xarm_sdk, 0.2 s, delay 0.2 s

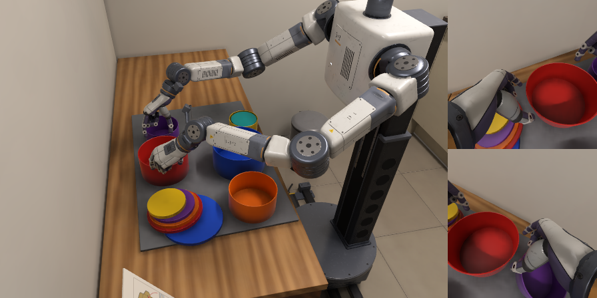R 734 -143 120, 0 33 -94, 100 4 1, 52, tips 15 1 125, 15 93 126, 6 44 74, -9 40 66, -21 39 59. L 725 42 120, 3 -33 -94, -100 -5 -1, 50, tips 15 -2 125, 15 -91 126, 6 -44 74, -10 -40 66, -21 -39 60. Base. Camera 739 955 935, -17 -75 -64, -97 23 -1
right.set_servo_cartesian([734.2, -143.2, 120.3, 179.2, -19.4, 92.8])
right.set_gripper_position(462)
right.move_thumb(14.8, 1.3, 124.6)
right.move_index(14.8, 93.4, 125.7)
right.move_middle(6.5, 43.7, 74.1)
right.move_ring(-9.5, 39.9, 66.0)
right.move_little(-21.0, 38.8, 59.1)
left.set_servo_cartesian([725.3, 41.6, 120.1, -179.4, -19.6, -87.3])
left.set_gripper_position(447)
left.move_thumb(14.7, -1.8, 124.8)
left.move_index(14.8, -91.0, 125.8)
left.move_middle(6.2, -43.5, 74.1)
left.move_ring(-9.5, -40.1, 65.5)
left.move_little(-21.2, -38.7, 59.5)
base.move(0.0, 0.0, 0.0)

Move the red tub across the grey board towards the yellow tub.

right.set_servo_cartesian([733.4, -137.0, 100.9, 179.3, -19.5, 92.9])
right.set_gripper_position(448)
right.move_thumb(14.9, 3.2, 125.0)
right.move_index(14.8, 90.8, 125.8)
right.move_middle(6.0, 43.7, 73.5)
right.move_ring(-10.0, 40.4, 65.3)
right.move_little(-21.5, 38.8, 58.6)
left.set_servo_cartesian([725.4, 34.6, 100.7, -179.3, -19.6, -86.8])
left.set_gripper_position(394)
left.move_thumb(14.8, -3.9, 125.0)
left.move_index(14.8, -88.7, 125.9)
left.move_middle(6.3, -43.5, 72.1)
left.move_ring(-10.2, -40.6, 64.1)
left.move_little(-21.3, -39.4, 58.0)
base.move(0.0, 0.1, 0.0)
